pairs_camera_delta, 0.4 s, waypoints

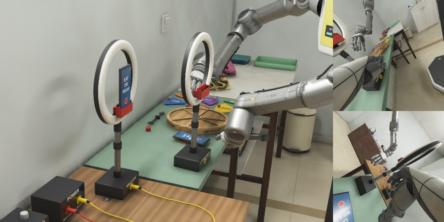R 102 -31 1711, -42 90 -14, 14 -8 -99, 89, tips 10 -2 134, 25 103 136, 7 104 136, -11 104 132. L 218 171 1435, -4 88 48, 2 48 -88, 39, tips 31 -105 101, 29 -155 105, 5 -166 110, -19 -157 105. Base. Camera 1490, 4 -94 -33

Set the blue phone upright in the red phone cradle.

R: position x=+13 y=+47 z=+17 rotation rx=+2.5 ry=+20.2 rz=-4.4 grip=+2 thumb thumb_x=+0 thumb_y=-1 thumb_z=+0 index index_x=+0 index_y=+1 index_z=+0 middle middle_x=+0 middle_y=+1 middle_z=+0 ring ring_x=+0 ring_y=+1 ring_z=+0 | L: position x=+0 y=+0 z=+0 grip=+1 thumb thumb_x=+0 thumb_y=+0 thumb_z=+0 index index_x=+0 index_y=+0 index_z=+0 middle middle_x=+0 middle_y=-1 middle_z=+0 ring ring_x=+0 ring_y=+0 ring_z=+0 | base forward=+0 left=+0 turn_left=+0.0
